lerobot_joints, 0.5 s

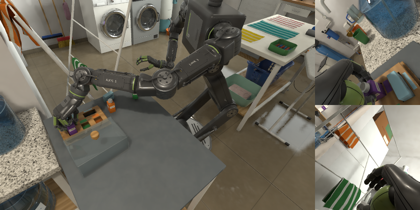R joints -5 55 -70 103 -98 -82 134, 336 -259 818, 91 -1 -42, 42 -1 91, 45, tips 15 17 125, 21 77 125, 4 77 125, -12 77 122, -28 79 110. L joints 70 25 -66 51 30 -71 55, 699 307 919, -1 14 -99, -88 -48 -6, 25, tips 15 -26 124, 23 -66 125, 6 -66 125, -10 -42 56, -22 -42 51. Torso joints 448. Base. Camera 471 817 1495, -19 -69 -70, -98 20 6
{"right_j1.pos": -4.8, "right_j2.pos": 54.8, "right_j3.pos": -69.8, "right_j4.pos": 103.3, "right_j5.pos": -98.0, "right_j6.pos": -82.4, "right_j7.pos": 133.8, "right_grip.pos": 47, "right_thumb_x.pos": 14.7, "right_thumb_y.pos": 16.9, "right_thumb_z.pos": 124.6, "right_index_x.pos": 21.3, "right_index_y.pos": 77.0, "right_index_z.pos": 125.3, "right_middle_x.pos": 3.8, "right_middle_y.pos": 76.9, "right_middle_z.pos": 125.1, "right_ring_x.pos": -12.4, "right_ring_y.pos": 77.3, "right_ring_z.pos": 121.7, "right_little_x.pos": -27.9, "right_little_y.pos": 79.1, "right_little_z.pos": 109.5, "left_j1.pos": 70.4, "left_j2.pos": 25.0, "left_j3.pos": -65.9, "left_j4.pos": 51.1, "left_j5.pos": 29.6, "left_j6.pos": -70.8, "left_j7.pos": 55.0, "left_grip.pos": 26, "left_thumb_x.pos": 15.0, "left_thumb_y.pos": -26.4, "left_thumb_z.pos": 124.2, "left_index_x.pos": 23.4, "left_index_y.pos": -65.7, "left_index_z.pos": 125.3, "left_middle_x.pos": 5.9, "left_middle_y.pos": -66.2, "left_middle_z.pos": 124.9, "left_ring_x.pos": -9.9, "left_ring_y.pos": -42.3, "left_ring_z.pos": 55.9, "left_little_x.pos": -21.8, "left_little_y.pos": -41.9, "left_little_z.pos": 50.8, "t1.pos": 447.5, "forward.pos": 0.0, "left.pos": 0.0, "turn_left.pos": 0.0}

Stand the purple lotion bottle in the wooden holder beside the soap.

{"right_j1.pos": -4.8, "right_j2.pos": 54.8, "right_j3.pos": -69.8, "right_j4.pos": 103.3, "right_j5.pos": -97.9, "right_j6.pos": -82.4, "right_j7.pos": 133.8, "right_grip.pos": 47, "right_thumb_x.pos": 14.8, "right_thumb_y.pos": 17.0, "right_thumb_z.pos": 124.7, "right_index_x.pos": 21.3, "right_index_y.pos": 76.9, "right_index_z.pos": 125.3, "right_middle_x.pos": 3.8, "right_middle_y.pos": 77.5, "right_middle_z.pos": 125.2, "right_ring_x.pos": -12.3, "right_ring_y.pos": 77.5, "right_ring_z.pos": 121.8, "right_little_x.pos": -27.8, "right_little_y.pos": 79.1, "right_little_z.pos": 109.5, "left_j1.pos": 69.7, "left_j2.pos": 24.7, "left_j3.pos": -65.9, "left_j4.pos": 50.2, "left_j5.pos": 29.2, "left_j6.pos": -69.7, "left_j7.pos": 55.3, "left_grip.pos": 10, "left_thumb_x.pos": 17.8, "left_thumb_y.pos": -48.8, "left_thumb_z.pos": 117.6, "left_index_x.pos": 21.7, "left_index_y.pos": -53.9, "left_index_z.pos": 121.4, "left_middle_x.pos": 5.5, "left_middle_y.pos": -55.7, "left_middle_z.pos": 121.0, "left_ring_x.pos": -10.4, "left_ring_y.pos": -41.9, "left_ring_z.pos": 56.5, "left_little_x.pos": -21.1, "left_little_y.pos": -41.1, "left_little_z.pos": 51.4, "t1.pos": 447.5, "forward.pos": -0.1, "left.pos": 0.1, "turn_left.pos": 0.0}
